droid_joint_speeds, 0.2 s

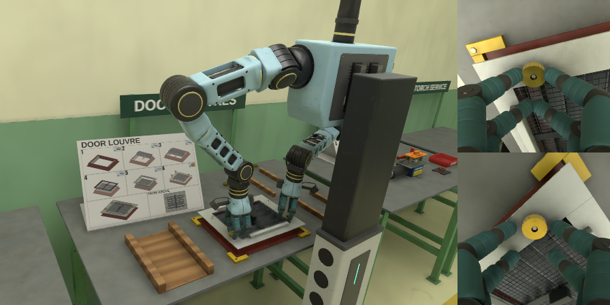R joints 27 9 -108 102 18 -83 -28, 121 52 59, 6 6 -100, -71 70 0, 33, tips 18 -25 131, 19 25 131, -19 24 131, -19 -24 131. L joints 38 77 -121 126 13 -43 -109, 113 277 57, -3 -8 -100, 96 -28 0, 18, tips 20 17 131, 19 -18 131, -19 -6 127, -19 6 127. Torso joints 892. Base. Camera -606 924 685, 73 -59 -35, -60 -79 9

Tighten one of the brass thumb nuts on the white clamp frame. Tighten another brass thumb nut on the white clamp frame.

[-0.01, 0.00, -0.01, 0.01, -0.01, 0.00, 0.01, 0.78, 0.000, 0.022, -0.007, 0.000, -0.012, -0.005, 0.000, -0.016, -0.005, 0.000, 0.016, -0.005, 0.00, 0.00, 0.00, 0.00, 0.00, 0.00, 0.00, 0.80, 0.001, 0.036, 0.005, -0.005, -0.049, 0.010, 0.000, -0.032, 0.006, 0.000, 0.032, 0.006, 0.000, 0.000, 0.000, 0.00]
